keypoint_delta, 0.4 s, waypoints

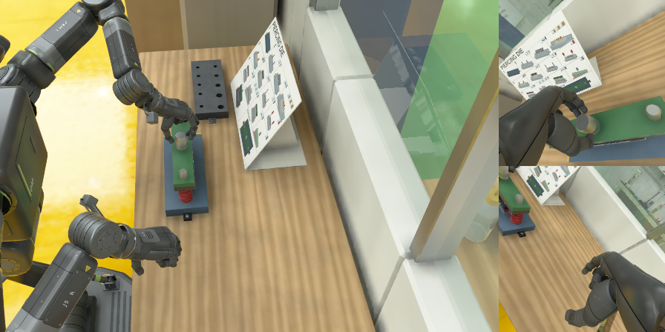R -179 943 581, 0 100 0, 85 0 53, 47, tips 15 4 124, 15 90 125, 6 43 74, -10 40 66, -21 39 60. L -177 1000 1017, 0 100 -1, -91 0 -41, 38, tips 15 -20 124, 23 -73 126, 6 -73 125, -10 -40 66, -21 -39 60. Base. Camera 1163, 1 74 67, 100 -1 0

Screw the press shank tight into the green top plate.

R501500499495500500503501505t500500500i500500500m500500500r500500500l500500500 L501500498537501465459501540t500500500i500500500m500500500r500499500l500500499 B500500500
